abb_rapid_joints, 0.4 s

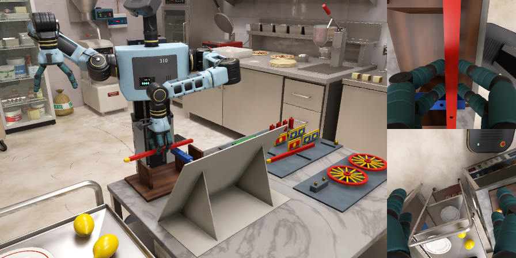R joints 45 132 -20 125 -48 97 104, 263 -395 364, 0 0 -100, 0 100 0, 112, tips 19 -66 131, 19 66 131, -19 66 131, -19 -66 131. L joints 90 9 -98 93 -90 82 -77, 405 -49 119, -1 -1 -100, -95 -32 1, 10, tips 19 13 130, 19 -13 130, -19 -13 130, -19 13 130. Torso joints 717. Base. Camera 1523 -227 645, -90 25 -37, 28 96 -2
T_ROB_R: MoveAbsJ [44.7,131.6,-19.6,124.9,-47.9,97.3,104.3], vmax, fine, tool0;
T_ROB_R: g_MoveTo 111.7;
T_ROB_R: Set_thumb [18.6,-65.8,131.2];
T_ROB_R: Set_index [18.6,65.7,131.2];
T_ROB_R: Set_middle [-18.6,65.7,131.2];
T_ROB_R: Set_ring [-18.6,-65.7,131.2];
T_ROB_L: MoveAbsJ [90.4,8.7,-98.1,92.7,-89.7,81.6,-77.2], vmax, fine, tool0;
T_ROB_L: g_MoveTo 10.2;
T_ROB_L: Set_thumb [18.6,13.1,129.7];
T_ROB_L: Set_index [18.6,-13.3,130.2];
T_ROB_L: Set_middle [-18.6,-13.0,130.4];
T_ROB_L: Set_ring [-18.6,13.4,130.2];
Set_torso [717.1];
Set_base [0.0,0.0,0.0];

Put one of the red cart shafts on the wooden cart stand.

T_ROB_L: MoveAbsJ [89.3,8.5,-99.1,92.3,-90.8,80.4,-77.2], vmax, fine, tool0;
T_ROB_L: g_MoveTo 0.0;
T_ROB_L: Set_thumb [18.6,1.0,124.0];
T_ROB_L: Set_index [18.6,7.0,120.3];
T_ROB_L: Set_middle [-18.6,7.2,119.9];
T_ROB_L: Set_ring [-18.6,-6.9,120.1];
Set_base [0.0,0.1,0.0];
